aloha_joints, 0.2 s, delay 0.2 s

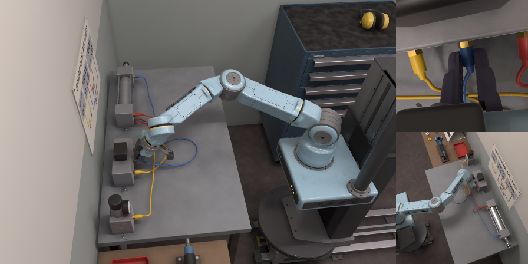R joints 27 72 77 70 -108 74 25, 787 41 54, 48 2 -87, 1 -100 -2, 12. Torso joints 453. Camera 693 922 1143, -10 -67 -73, -99 12 2
[0.475, 1.249, 1.352, 1.222, -1.886, 1.287, 0.430, 0.17, 0.453]

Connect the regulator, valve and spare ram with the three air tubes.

[0.475, 1.249, 1.352, 1.218, -1.885, 1.286, 0.431, 0.38, 0.453]
